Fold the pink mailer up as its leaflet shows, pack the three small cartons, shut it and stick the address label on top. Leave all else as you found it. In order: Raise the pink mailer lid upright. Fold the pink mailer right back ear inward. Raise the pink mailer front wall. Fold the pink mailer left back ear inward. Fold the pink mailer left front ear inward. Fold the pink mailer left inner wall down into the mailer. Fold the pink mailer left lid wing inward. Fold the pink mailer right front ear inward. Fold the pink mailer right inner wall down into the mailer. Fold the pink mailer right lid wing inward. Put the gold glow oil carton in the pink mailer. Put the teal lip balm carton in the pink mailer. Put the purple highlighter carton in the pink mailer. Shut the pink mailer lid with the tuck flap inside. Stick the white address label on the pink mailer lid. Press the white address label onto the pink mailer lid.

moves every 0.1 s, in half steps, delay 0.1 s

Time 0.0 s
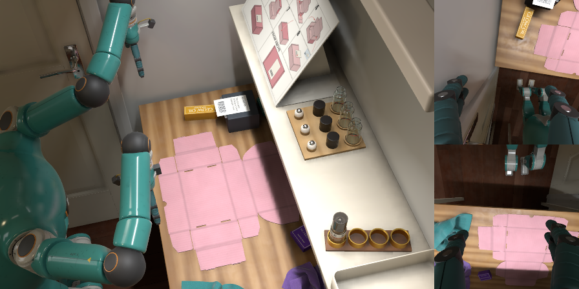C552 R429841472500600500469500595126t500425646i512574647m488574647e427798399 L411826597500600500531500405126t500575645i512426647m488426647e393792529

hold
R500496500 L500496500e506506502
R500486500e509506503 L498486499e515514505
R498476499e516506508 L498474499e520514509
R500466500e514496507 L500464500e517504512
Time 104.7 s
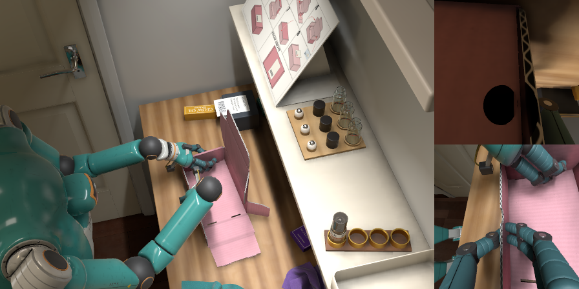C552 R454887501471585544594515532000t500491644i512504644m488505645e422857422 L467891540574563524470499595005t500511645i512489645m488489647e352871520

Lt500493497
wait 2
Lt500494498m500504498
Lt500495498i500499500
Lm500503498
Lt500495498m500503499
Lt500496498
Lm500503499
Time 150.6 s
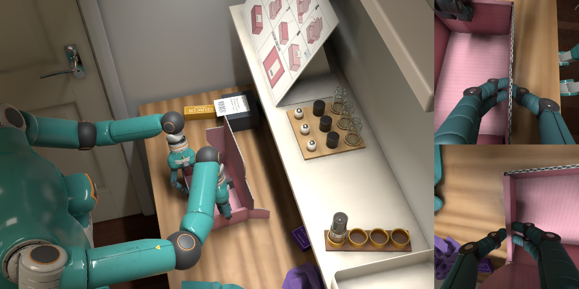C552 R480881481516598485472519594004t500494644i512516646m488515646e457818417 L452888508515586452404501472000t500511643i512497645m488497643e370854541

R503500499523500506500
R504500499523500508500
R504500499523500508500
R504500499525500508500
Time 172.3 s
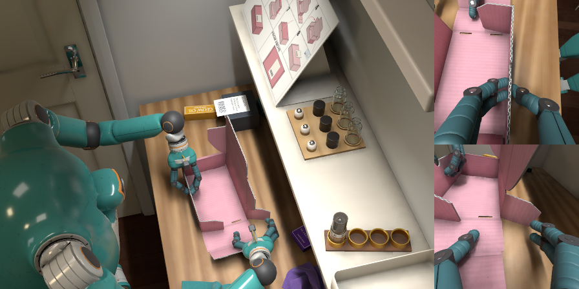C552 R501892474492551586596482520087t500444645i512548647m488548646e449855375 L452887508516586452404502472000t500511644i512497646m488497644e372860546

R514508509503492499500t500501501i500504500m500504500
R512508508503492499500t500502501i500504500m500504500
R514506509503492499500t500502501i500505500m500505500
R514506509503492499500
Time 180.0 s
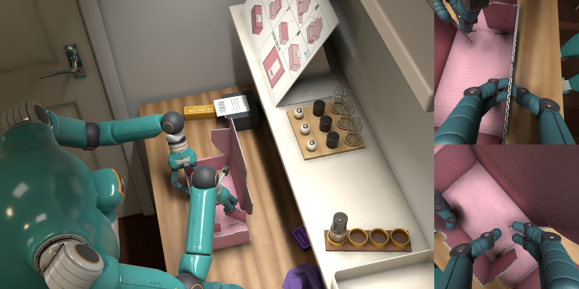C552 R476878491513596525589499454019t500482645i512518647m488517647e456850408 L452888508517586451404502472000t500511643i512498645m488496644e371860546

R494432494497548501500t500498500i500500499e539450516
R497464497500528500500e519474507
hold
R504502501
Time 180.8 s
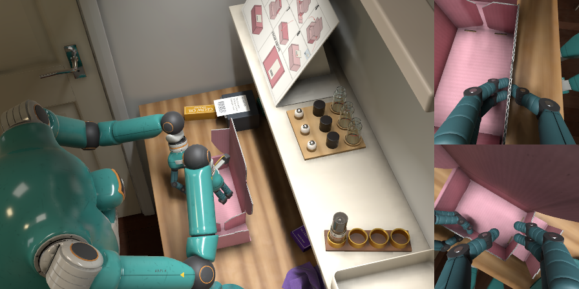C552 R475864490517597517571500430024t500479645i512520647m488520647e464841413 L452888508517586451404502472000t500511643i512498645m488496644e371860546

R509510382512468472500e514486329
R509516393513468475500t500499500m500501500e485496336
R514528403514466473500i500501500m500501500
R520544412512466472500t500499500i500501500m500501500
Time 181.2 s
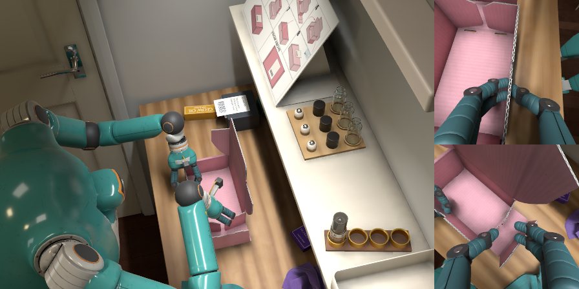C552 R477865469530590531584491446026t500478645i512521647m488521647e467838381 L452888508517586451404502472000t500511643i512498645m488496644e371860546

R521560427512468472500m500501500
R518574447514468473500t500499500i500501500m500501500
R517582474514468473500t500499500m500501500
R520580498514466473500t500499500i500501500m500501500
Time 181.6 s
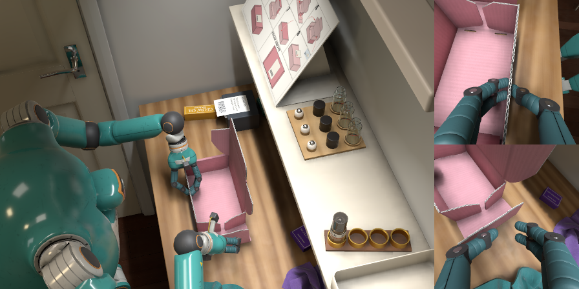C552 R481877453538579548591477465027t500477645i512522647m488522647e454837351 L452888508517586451404502472000t500511643i512498645m488496644e371860546

R518566510514466473500t500499500i500501500m500501500e470508477
R515550512514470473500e480506485
R507530517510484482500e483518500
R498514525507500492500t500499500i500501500m500501500
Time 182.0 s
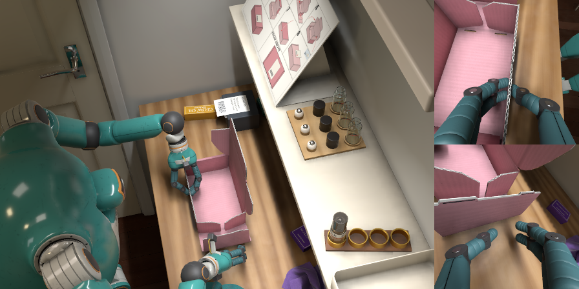C552 R485891454540565564590460484029t500476645i512523647m488523647e446838345 L452888508517586451404502472000t500511643i512498645m488496644e371860546

R496498530507510492500
R494494530506514487500t500499500i500499500m500500499
R496482530507506479500t500500501i500499500m500499500
R500472532502496469500t500499500i500501500m500501500
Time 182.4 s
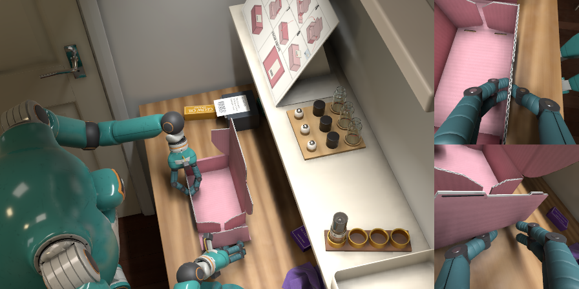C552 R484891459548559565586454478030t500476645i512523647m488523647e440848348 L452888508516586451404502472000t500511643i512498645m488496644e371860546

R503468533487488457500i500501500
R505468535473482450500t500497500i500502500m500502500e526504530
R505472535465478448500i500502500m500502500
R504478531464478450500t500498500
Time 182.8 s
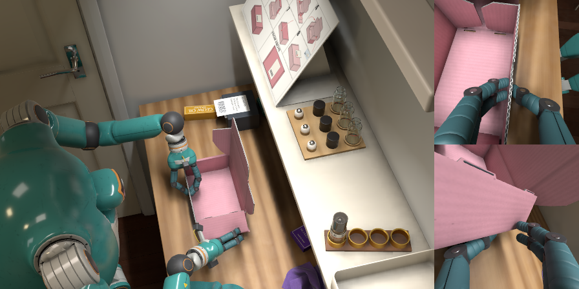C552 R484885466558548566570430490033t500474646i512524647m488524647e439852353 L452888508516586451404502472000t500511643i512498645m488496644e371860546

R502488520477486469500
hold
R502502501498500499500t500501500
Rt500502500
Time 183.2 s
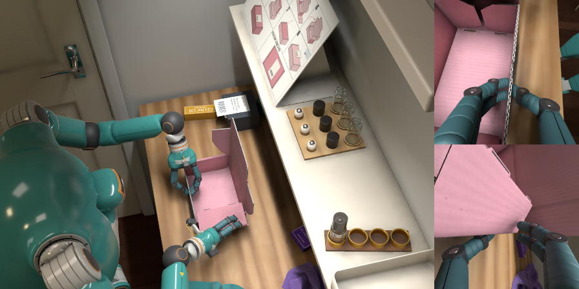C552 R484881470562545564551415510037t500472646i512525647m488525647e444851357 L452888508516586451404502472000t500511643i512498645m488496644e371860546

hold
R503500503497498497500t500500499i500501500m500502500
R501496509481486481500
R500492517466472465500t500499499i500503500m500503500
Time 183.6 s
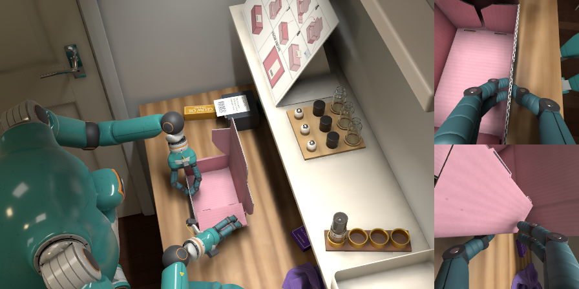C552 R484881470563545564550414511037t500472646i512526647m488526647e444851358 L452888508516586451404502472000t500511643i512498645m488496644e371860546

R499492523458464456500e557462518
R495492526455464453500t500498500i500504500m500503500e557460524
R493496527454464455500e551464530
R491496531454466457500e548468540
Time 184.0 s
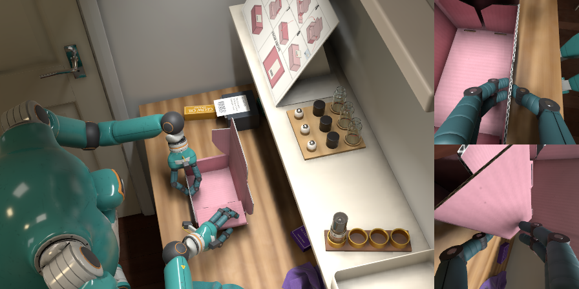C552 R483879474561544566516412544042t500469645i512529647m488529647e454844361 L452888508516586451404502472000t500511643i512498645m488496644e371860546

R491500537448476467500e553474567
R493502544444488479500i500499500m500499500e553478597
R496510541438496485500e547478616
R500518530430500489500t500505499i500496499m500496499
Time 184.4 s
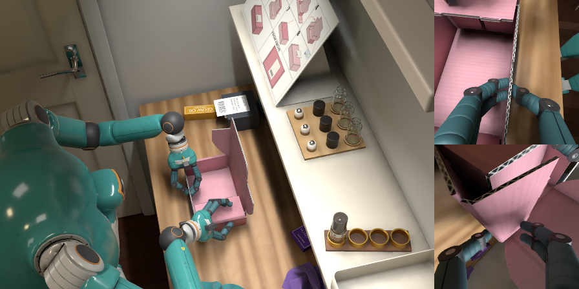C552 R481879481562552559485434574046t500467645i512530647m488530647e465838375 L452888508516586451404502472000t500511643i512498645m488496644e371860546

R501524515432500494500t500512498i500491498m500491498
R502526505443500499500t500519495i500485496m500486496
R504528499457500502500t500522492i500482494m500484495
R503530499466500505500t500517494i500486496
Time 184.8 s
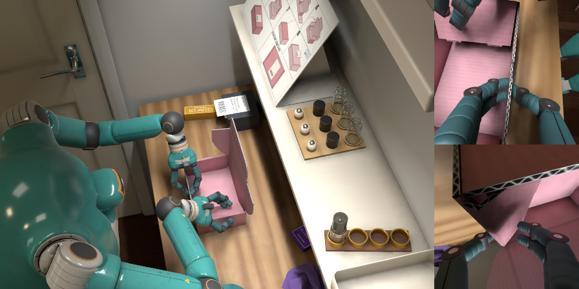C552 R481883483566569531480476595030t500476644i512523645m488522645e471834396 L452888508516586451404502472000t500511643i512498645m488496644e371860546

R501530503476498509500t500517495i500487497m500489498
R500528506484498509500
R502530507486500510500t500513496i500494499
R502536507486500510500t500513496i500493499m500495499
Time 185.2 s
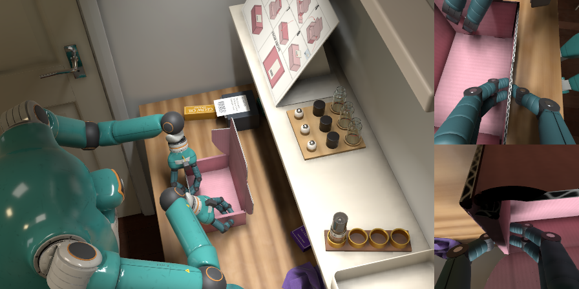C552 R482887482564575518479494598009t500485641i512511642m488510642e471832402 L452888508516586451404502472000t500511643i512498645m488496644e371860546

Rt500511497i500494499m500496500
R501520504t500509497i500496499m500498500
Rt500507499i500498500m500500501
Rt500506499i500499500m500501501
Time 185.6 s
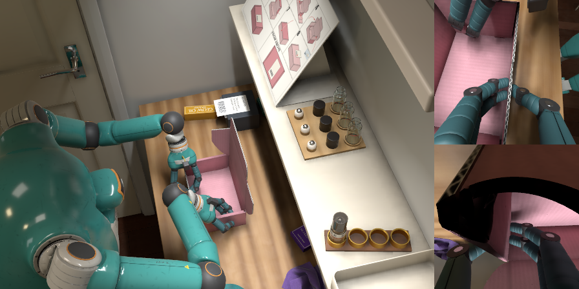C552 R482890482562578513479500598010t500483642i512512643m488510643e471833405 L452888508517586451404502472000t500511643i512498645m488496644e371860546

Rt500507498i500498500
R502512501t500515494i500492497m500493497
R501512496t500518492i500489496m500490496
R502512494t500520492i500486495m500488495
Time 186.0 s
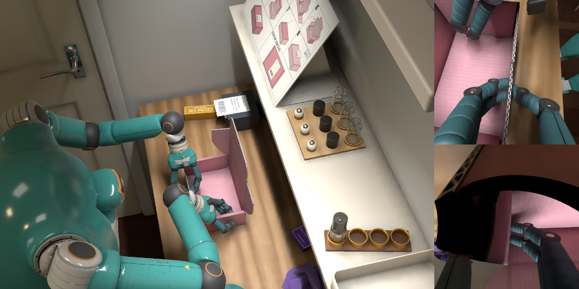C552 R482891482561578513479500598011t500483643i512513644m488511644e471833405 L452888508517586451404502472000t500511643i512498645m488496644e371860546

R501510496m500488495
R501508498m500488495
R501506498t500516493i500488496m500487495
R500500500499502502500
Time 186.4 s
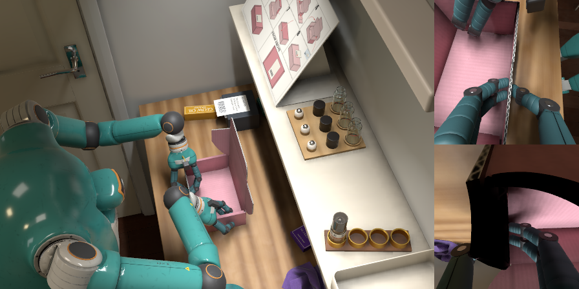C552 R482891481561578513479500598004t500488642i512509643m488509643e471833403 L452888508517586451404502472000t500511643i512498645m488496644e371860546

R500496500t500516493i500487495m500486494
R500496500t500515493i500488495m500487494
Rt500510496i500492497m500490496
hold
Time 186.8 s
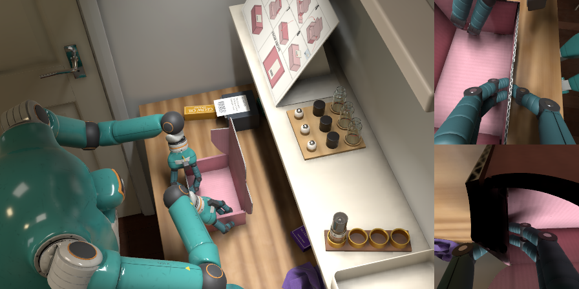C552 R482890481561578513479501598004t500488643i512510644m488509644e471833403 L452888508516586451404502472000t500511643i512498645m488496644e371860546

Ri500491497
Rt500511495i500490496
hold
R502502501501500498500t500513495e503496503
R502508501504500476500t500511496i500491497m500491497e495508509
R502512501508500458500t500507497i500494498m500493498e484524516
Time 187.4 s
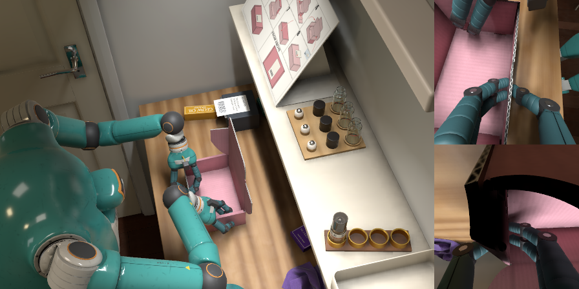C552 R482890481563577513479500598004t500488643i512510645m488510644e471832404 L452888508517586451404502472000t500511643i512498645m488496644e371860546

R500514500508500465500t500502499i500497499m500496498e483524513
R500518500505500480500t500501500i500498500m500495498
R503524499501500490500
R501530498500500494500t500503499
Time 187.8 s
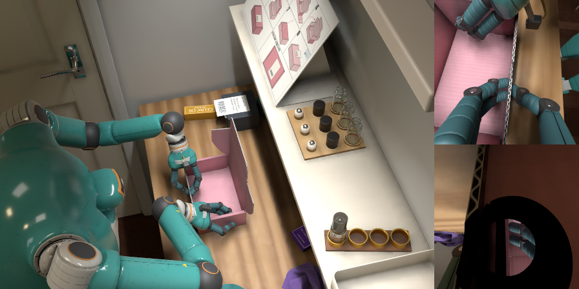C552 R482891481578561517480499598006t500487644i512510645m488510645e468836406 L452888508517586451404503472000t500511643i512498645m488496644e372860546

R501530498t500504499m500498500
hold
R501526496m500499500
Rt500504499i500499500
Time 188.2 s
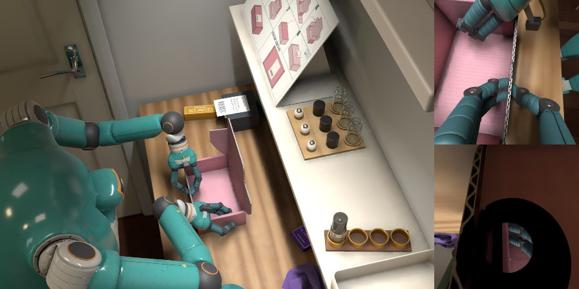C552 R482892481577562516480499598006t500486645i512509645m488510645e468836406 L452888508517586451404502472000t500511643i512498645m488496644e371860546

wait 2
Rt500503499
Rt500501500i500499500m500499500
Rt500499500i500501500m500501500
Rt500498500i500502500m500502500
Rt500498500i500503500m500503500
Rm500502500
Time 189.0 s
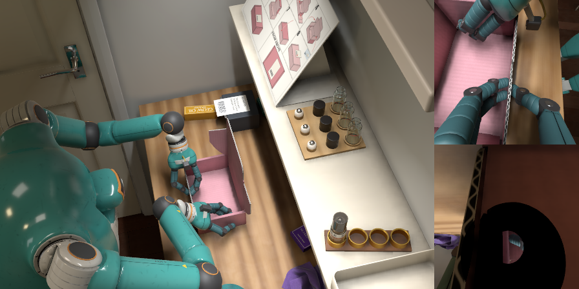C552 R482892482576563517479499598009t500484645i512511646m488511645e468836406 L452888508517586451404502472000t500511643i512498645m488496644e371860546

hold
Ri500503500m500503500
Rt500499500i500503501m500503501
Rm500503501
R503520497t500496500i500505501m500505501
R501506496
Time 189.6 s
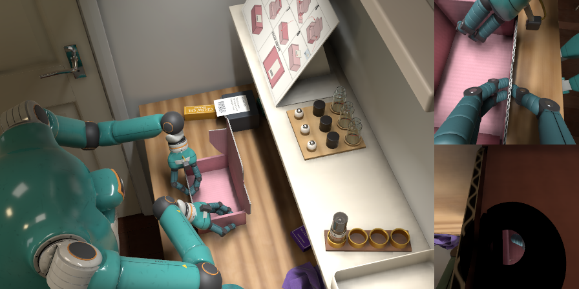C552 R482892482576563517479499598015t500483645i512515646m488515646e468836406 L452888508517586451404503472000t500511643i512498645m488496644e371860546

R497488497t500496500i500505500m500505500
R492468497t500496500i500504500m500504500
R488454498t500496500i500504500m500504500
R482448496506496496500t500496500i500504500m500505500
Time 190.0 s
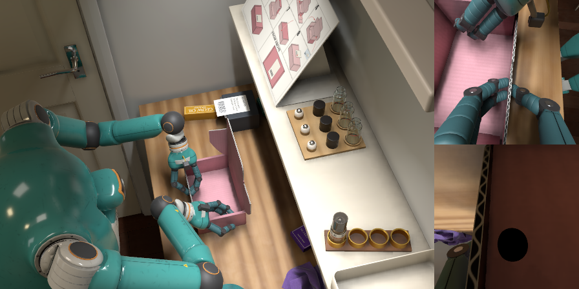C552 R481888481578560516480500598025t500478645i512520647m488520646e469836406 L452888508516586451404502472000t500511643i512498645m488496644e372860546

R475446492513492500500t500496500i500504500e515478480
R471444486518486502500t500495500i500505500m500505500
R471446479522482503500i500504500m500504500
R478456465524480504500t500495500i500505500m500505500
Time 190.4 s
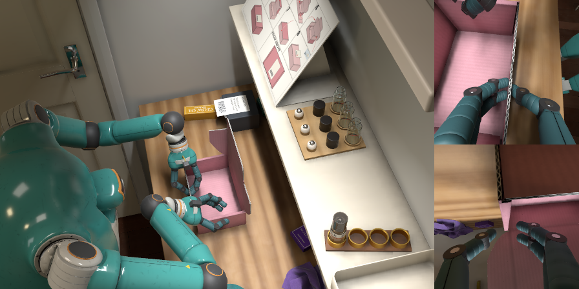C552 R476876479577558526474492596035t500473645i512525647m488525647e472831402 L452888508517586451404502472000t500511643i512498645m488496644e371860546

R488466449524480504500i500504500m500504500
R495472441525480502500t500495500i500505500m500505500
R497476440527482503500i500504500m500504500
R500478458524482504500t500495500i500505500m500505500
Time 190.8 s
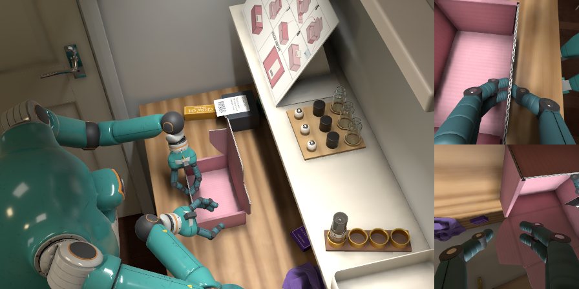C552 R473866470571553547460474588045t500468645i512530647m488530647e474825381 L452888508517586451404502472000t500511643i512498645m488496644e371860546

R505478480524480504500i500504500e487454415
R518480498524480504500t500495500i500506500m500506500e486452430
R534480505524480504500i500504500m500504500e485454438
R553482512527480503500t500494500i500506500m500506500e484458448
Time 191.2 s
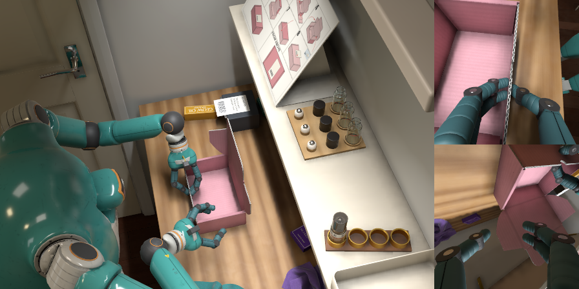C552 R473861464562544566450457575055t500463645i512536647m488536647e471816362 L452888508517586451404502472000t500511643i512498645m488496644e371860546

R566484518527480503500t500496500i500504500m500504500
R578484527524480504500t500494500i500506500m500506500
R581488530522480503500m500504500
R554494521514486503500
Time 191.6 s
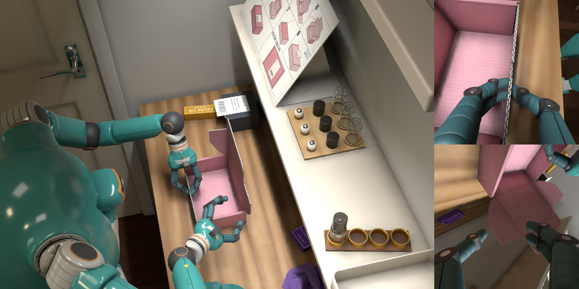C552 R486856468550531581442444558066t500458645i512541647m488541647e468809353 L452888508517586451404502472000t500511643i512498645m488496644e371860546

hold
hold
hold
hold
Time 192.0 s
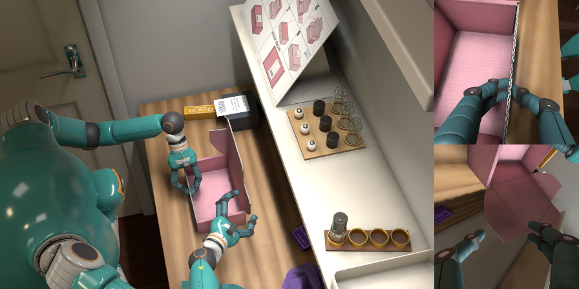C552 R493855471545526585439439551072t500455645i512544647m488544647e468809352 L452888508517586451404502472000t500511643i512498645m488496644e371860546

hold
R511502529501500503500
R520502553501502504500
R515498549494516511500
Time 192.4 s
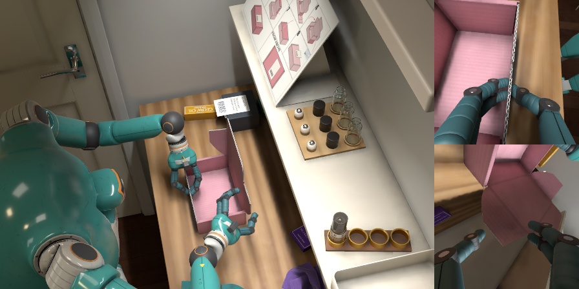C552 R494855475545526585440438551072t500455645i512544647m488544647e468810354 L452888508517586451404502472000t500511643i512498645m488496644e371860546

R502496530487532521500e540472569
R489496519481542530500e539468577
R480498514481546538500e535476582
R473496516487544544500e527484581
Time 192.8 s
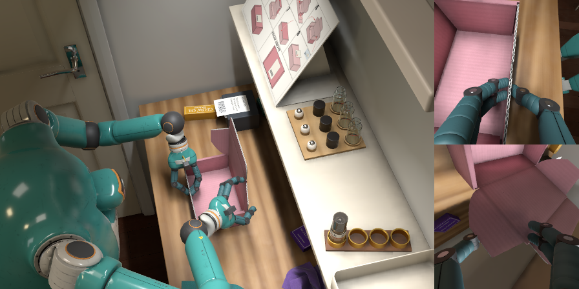C552 R494854480558543570464436568073t500454645i512544647m488544647e476807368 L452888508517586451404502472000t500511643i512498645m488496644e372860546

R471496524493540546500t500502501
R474496533498534542500
R477496543503526535500
R482498553502512518500t500503500
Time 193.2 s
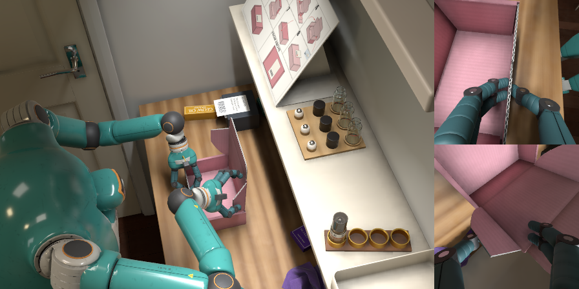C552 R487854485557564551504435576074t500453646i512544647m488544647e481805384 L452888508516586451404502472000t500511643i512498645m488496644e372860546

R487500561501498498500i500498500m500498500
R492504561498482474500t500507500i500495500m500495500e501508553
R495506545498474463500
R496502499500488483500t500502500i500502500m500502500
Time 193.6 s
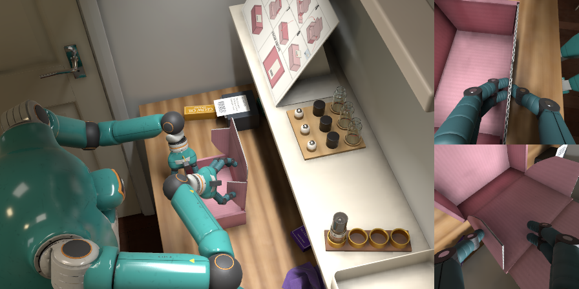C552 R484854496559560554495436577070t500454646i512541647m488541647e481807396 L452888508517586451404502472000t500511643i512498645m488496644e372860546

R499500449501506509500
R504502421501502503500
R501504416501488485500t500500499e491490408
R465506418499488485500e488500424
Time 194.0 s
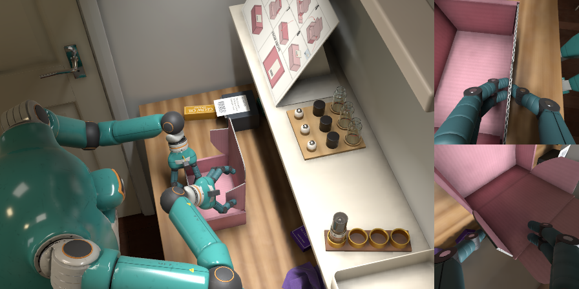C552 R484854485560557556490436576071t500455646i512544647m488544647e481806388 L452888508517586451404502472000t500511643i512498645m488496644e371860546

R432504428e487514451
R447502458t500499500e492514480
R482502485
hold
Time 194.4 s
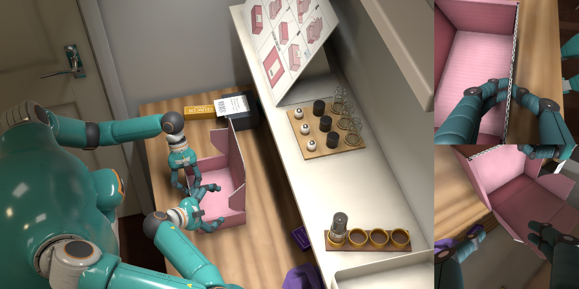C552 R474854472561554558483437576072t500455645i512544647m488544647e479807377 L452888508517586451404503472000t500511643i512498645m488496644e371860546

hold
R501502503
hold
R514504484489498502500 L497518501t500489495i500509496m500508497
R534508450471496505500 L497504501t500499500i500501500m500501500
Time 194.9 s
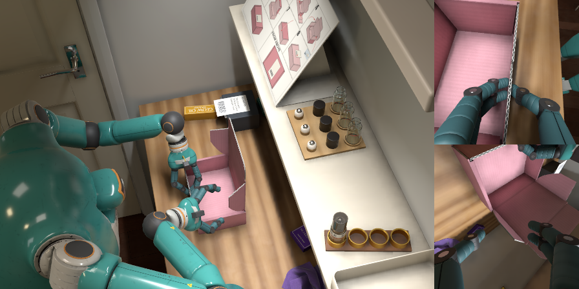C552 R474854472561555558484438576072t500455645i512544647m488544647e479808377 L452888508517586451404502472000t500511643i512498645m488496644e371860546

R549510426458494507500 L497496501t500502500i500499500m500499500
R552512416452494509500 Lt500503500i500498500m500498500
R552514416450494510500e485418459 L498498499t500503499i500497499m500497499
R553516419451494508500e486430472 Lt500505500i500491500m500493500
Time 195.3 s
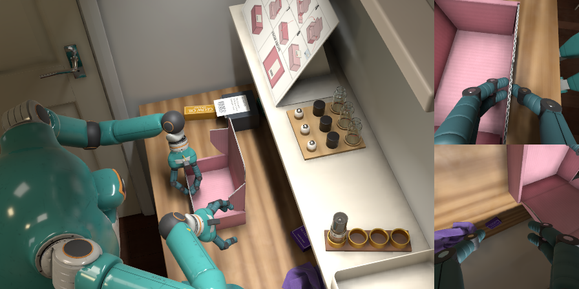C552 R485857456556573540482463591072t500455645i512544647m488544647e477794367 L452888508516586452404501472002t500514644i512495646m488494644e372860546

R553516419451494508500 L497488508t500505501i500489500m500492501
R552518416450494510500 L493468521t500502502i500491501m500492502
R539512437461496508500 L491446531i500494501m500495502e503476533
R517508470482498504500 L489444532e501466547
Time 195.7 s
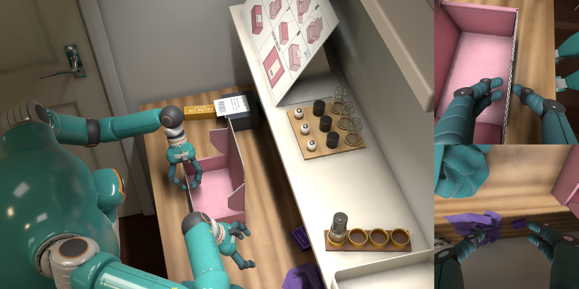C552 R496860439550585515479495598072t500455645i512544647m488544647e474781361 L451882511516586452404502472016t500518645i512485646m488486645e372859548

L493452544502492505500t500502500i500496500m500496501e501458553
L500464561507476511500i500497500e500450555
L504474573511466517500t500505500i500495500m500494500e501454545
R500504500 L507482578512462519500e504452544
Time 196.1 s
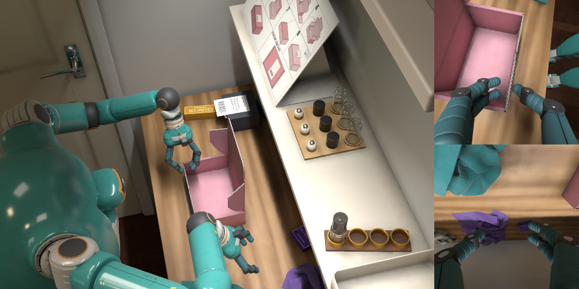C552 R497860436549586511478500598072t500455645i512544647m488544647e474780361 L450872522517589457408498461021t500520645i512481646m488482646e372850559

L509490579512462519500t500505500i500495500m500494500e505452542
L508496581512462519500i500496500e505456535
L508498581513462517500t500505500i500495500m500495500e505460527
L508500581513462517500
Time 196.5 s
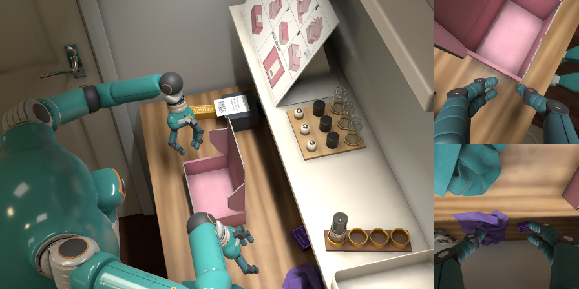C552 R497861436549586511478500598072t500455645i512544647m488544647e474780361 L452870540514594470423491436032t500525645i512476646m488476646e373840567

L509502579512462519500t500505500i500495500m500495500e512464519
L509504579512464519500e516456522
L510502582513464517500t500505500i500495500m500495500e519458517
L510502582513462517500i500496500
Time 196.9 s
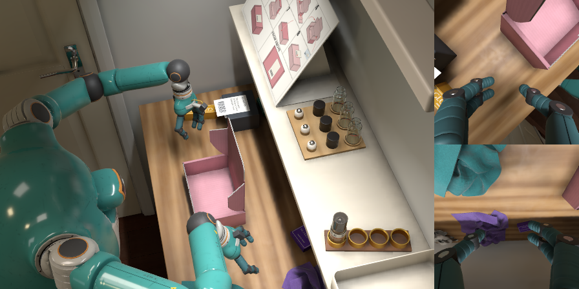C552 R497861436549587511478500598072t500455645i512544647m488544647e474780361 L453870558507598481445488417042t500530645i512471646m488471646e376832572

L511502580513462517500t500505500i500495500m500495500
L511504580515462518500
L512506582515462518500t500505500i500495500m500495500
L514508583515462518500i500496500m500496500
